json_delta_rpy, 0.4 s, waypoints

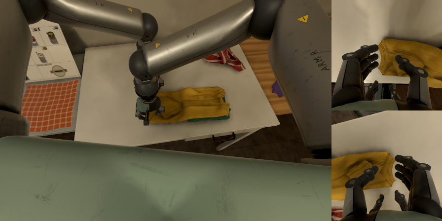R 379 102 903, 3 5 -100, -12 99 4, 38, tips 0 -29 145, 23 27 147, 0 27 147, -23 27 147. L 512 118 899, -7 2 -100, 13 -99 -3, 39, tips 0 29 145, 23 -27 146, 0 -28 147, -23 -27 146. Base. Head 6 64. Camera 117 7 1496, 43 4 -90, 10 -100 0

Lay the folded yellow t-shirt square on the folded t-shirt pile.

{"right": {"position": {"x": 1.6, "y": 0.5, "z": -31.8}, "rotation": {"roll": 0.1, "pitch": -0.1, "yaw": 0.1}, "thumb": {"thumb_x": 0.0, "thumb_y": -0.5, "thumb_z": 0.1}, "index": {"index_x": 0.0, "index_y": 0.4, "index_z": 0.1}, "middle": {"middle_x": 0.0, "middle_y": -0.2, "middle_z": 0.1}, "ring": {"ring_x": 0.0, "ring_y": -0.2, "ring_z": -0.1}}, "left": {"position": {"x": 0.0, "y": 2.6, "z": -31.5}, "rotation": {"roll": -0.3, "pitch": -0.3, "yaw": 0.0}, "thumb": {"thumb_x": 0.0, "thumb_y": 0.6, "thumb_z": -0.7}, "index": {"index_x": 0.0, "index_y": -0.2, "index_z": -0.1}, "middle": {"middle_x": 0.0, "middle_y": 0.2, "middle_z": -0.2}, "ring": {"ring_x": 0.0, "ring_y": -0.1, "ring_z": 0.1}}, "base": {"forward": 0.0, "left": 0.1, "turn_left": 0.0}}
